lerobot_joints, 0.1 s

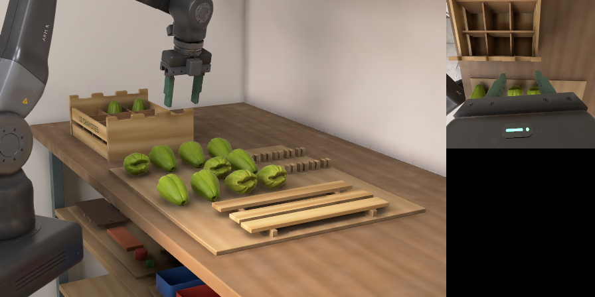R joints 16 31 78 13 68 -78, 549 -158 140, 11 18 -98, 85 -53 0, 64. Torso joints 381. Camera -1004 -939 505, 88 38 -27, 40 -92 1
{"j1.pos": 15.9, "j2.pos": 31.0, "j3.pos": 77.6, "j4.pos": 12.8, "j5.pos": 68.5, "j6.pos": -78.1, "grip.pos": 58, "t1.pos": 381.0}

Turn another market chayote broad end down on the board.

{"j1.pos": 24.3, "j2.pos": 31.4, "j3.pos": 77.2, "j4.pos": 15.1, "j5.pos": 70.0, "j6.pos": -88.2, "grip.pos": 58, "t1.pos": 381.0}
